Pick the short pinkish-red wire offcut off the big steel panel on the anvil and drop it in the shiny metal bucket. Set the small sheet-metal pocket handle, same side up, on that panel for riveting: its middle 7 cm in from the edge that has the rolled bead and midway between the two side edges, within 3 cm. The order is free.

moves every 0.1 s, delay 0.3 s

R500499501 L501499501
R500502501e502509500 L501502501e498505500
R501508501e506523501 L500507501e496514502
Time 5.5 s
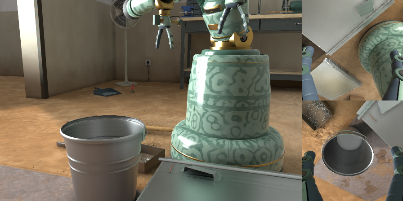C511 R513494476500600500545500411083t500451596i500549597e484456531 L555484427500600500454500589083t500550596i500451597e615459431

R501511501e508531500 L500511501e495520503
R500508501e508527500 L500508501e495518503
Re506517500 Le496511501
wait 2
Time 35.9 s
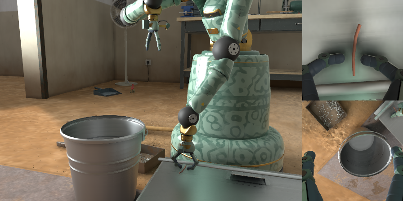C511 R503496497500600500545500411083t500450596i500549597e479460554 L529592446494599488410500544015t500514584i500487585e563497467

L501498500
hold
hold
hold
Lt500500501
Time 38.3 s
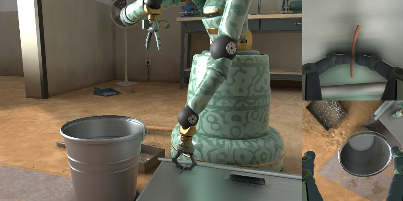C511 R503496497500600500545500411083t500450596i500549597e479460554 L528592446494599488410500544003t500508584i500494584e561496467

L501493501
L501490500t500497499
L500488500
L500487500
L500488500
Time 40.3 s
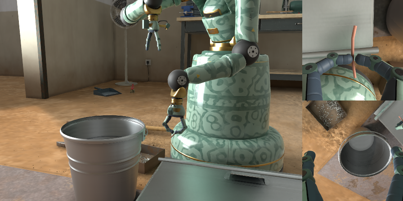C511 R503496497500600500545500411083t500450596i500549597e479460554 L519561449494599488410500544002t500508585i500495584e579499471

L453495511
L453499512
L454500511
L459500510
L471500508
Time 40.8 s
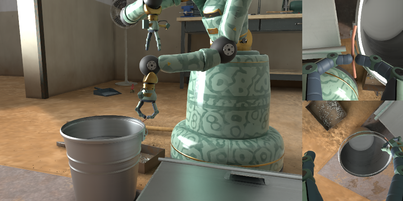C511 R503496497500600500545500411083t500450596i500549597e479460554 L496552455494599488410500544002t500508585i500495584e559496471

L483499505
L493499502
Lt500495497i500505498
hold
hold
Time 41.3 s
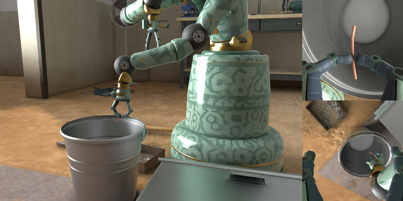C511 R503496497500600500545500411083t500450596i500549597e479460554 L477553460494599488410500544002t500508585i500495584e538486473

hold
Lt500497497i500507496
L502498500
hold
hold
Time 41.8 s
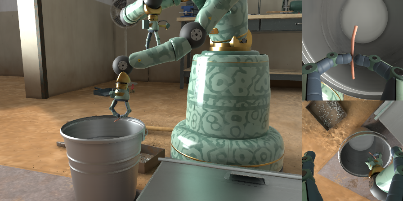C511 R503496497500600500545500411083t500450596i500549597e479460554 L476553460494599488410500544002t500507584i500494585e537485473

Li500505497
Lt500498499i500502499
Lt500501500i500499500
Lt500503500i500497500
Lt500505500i500495500
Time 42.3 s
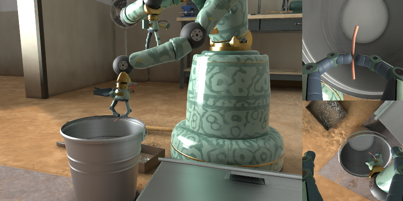C511 R503496497500600500545500411083t500450596i500549597e479460554 L476553460494599488410500544002t500508584i500495585e537485473

Lt500513501i500485500
Lt500510501i500487500
hold
hold
hold
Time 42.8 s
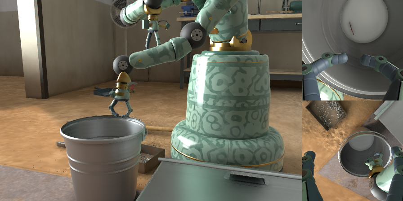C511 R503496497500600500545500411083t500450596i500549597e479460554 L476553460494599488410500544018t500516585i500487586e537485473

Lt500500499
hold
hold
hold
L509494496t500509500i500492500
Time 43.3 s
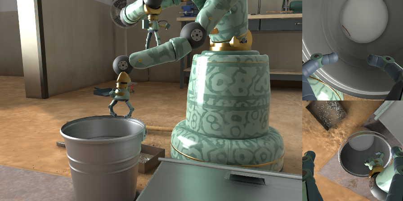C511 R503496497500600500545500411083t500450596i500549597e479460554 L476553460494599488410500544029t500520584i500480585e537485473

L518488491t500514506i500481510
L526482486t500522512i500472512
L532479483t500521511
L535477482i500488502e536514490
L534476482t500508501e534511488
L533477482e530508489
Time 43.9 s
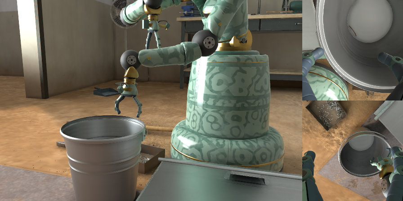C511 R503496497500600500545500411083t500450596i500549597e479460554 L485547455494599488410500544069t500537593i500457596e547491472

L531479483t500502500
L523484487
L515489491
L508494495
hold
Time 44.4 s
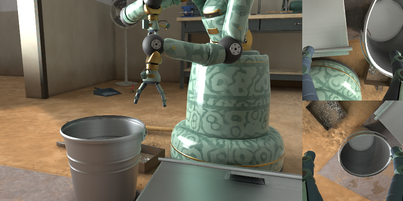C511 R503496497500600500545500411083t500450596i500549597e479461554 L502536445494599488410500544083t500550596i500451596e565497466

hold
L500499501
hold
hold
hold
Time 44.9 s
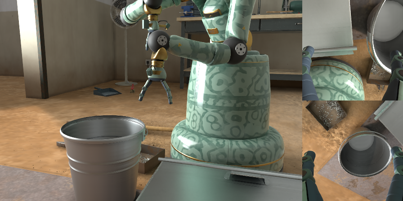C511 R503496497500600500545500411083t500450596i500549597e479461554 L505534443494599488410500544083t500550596i500451596e568498465

hold
hold
hold
hold
hold
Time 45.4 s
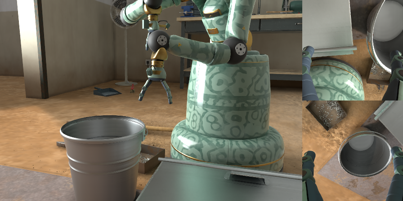C511 R503496497500600500545500411083t500450596i500549597e479461554 L505534444494599488410500544083t500550596i500451596e568498465

hold
hold
hold
hold
hold
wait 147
done
